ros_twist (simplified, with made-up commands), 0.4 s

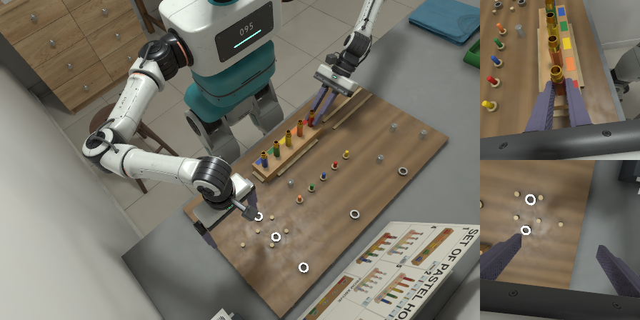R 494 -358 175, 0 0 -100, 6 -100 0, 128. L 347 78 85, 4 -71 -71, -100 -6 0, 19. Base. Camera 809 -448 970, -48 24 -84, 62 77 -14

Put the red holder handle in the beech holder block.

right_twist: {linear: {x: 0.000, y: 0.000, z: 0.000}, angular: {x: 0.00, y: 0.00, z: 0.00}}
right_gripper: {position: 0.128}
left_twist: {linear: {x: 0.000, y: 0.000, z: -0.001}, angular: {x: 0.01, y: 0.02, z: 0.00}}
left_gripper: {position: 0.029}
cmd_vel: {linear: {x: 0.000, y: 0.000}, angular: {z: 0.000}}
